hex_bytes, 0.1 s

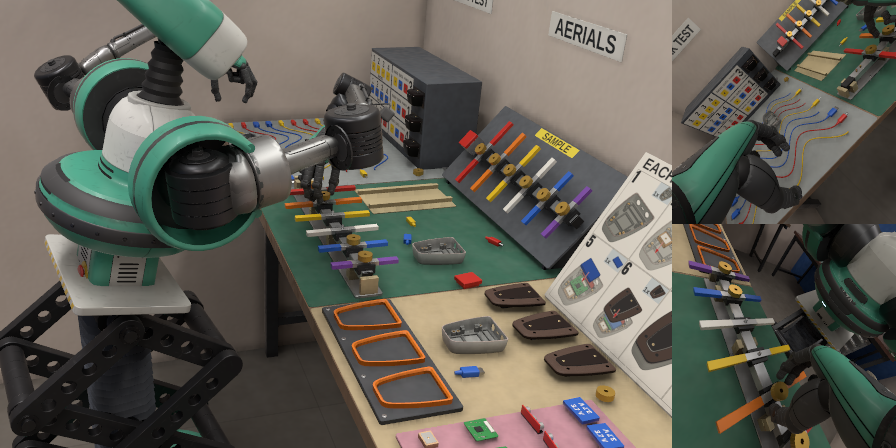R -4 596 1425, -1 100 0, -60 0 -80, 34, tips 15 22 124, 24 71 125, 6 71 125, -10 40 66, -21 39 59. L -238 498 1785, 0 100 0, -100 0 -5, 50, tips 15 -14 125, 24 -79 125, 7 -80 125, -10 -40 66, -21 -39 59. Base. Camera 670, 1 42 91, 100 -4 0

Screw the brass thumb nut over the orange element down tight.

800800800800800800A588008008008008008008008008008008008008008008008008008008008008007AF800800800800800800800800800800800800800800800800800800
